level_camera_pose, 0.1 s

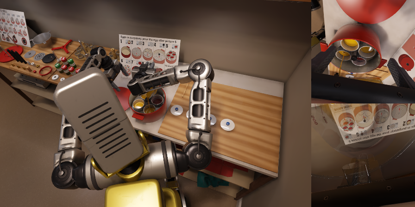R -106 656 723, 25 25 94, -97 0 26, 22. L -284 765 719, 36 93 -11, 31 0 95, 110. Base. Camera 964, -9 81 58, 99 12 0
R473664431525525594403500526022 L429691430536593489531500595110 B500500500

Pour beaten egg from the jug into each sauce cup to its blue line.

R474665432525528593403500526000
